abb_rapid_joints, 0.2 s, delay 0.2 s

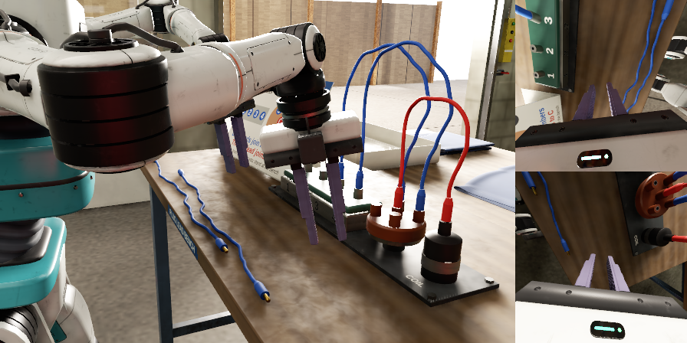R joints 80 67 -76 114 -101 88 -23, 464 -323 112, 22 -1 -98, 91 -36 21, 28. L joints 109 28 -111 112 -90 73 17, 441 98 101, 19 4 -98, -90 -40 -19, 28. Torso joints 376. Base. Camera 190 -866 380, 28 92 -28, 96 -30 0
T_ROB_R: MoveAbsJ [80.5,67.4,-76.1,113.7,-100.7,87.8,-23.2], vmax, fine, tool0;
T_ROB_R: g_MoveTo 28.3;
T_ROB_L: MoveAbsJ [109.3,27.7,-111.1,112.1,-89.9,73.4,16.6], vmax, fine, tool0;
T_ROB_L: g_MoveTo 28.3;
Set_torso [376.4];
Set_base [0.0,0.0,0.0];

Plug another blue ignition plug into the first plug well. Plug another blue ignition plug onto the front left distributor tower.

T_ROB_R: MoveAbsJ [81.6,58.9,-80.9,117.2,-105.4,99.9,-19.8], vmax, fine, tool0;
T_ROB_L: MoveAbsJ [112.2,35.3,-117.7,117.6,-88.5,81.1,4.7], vmax, fine, tool0;
Set_torso [378.0];
Set_base [-0.1,0.0,0.0];
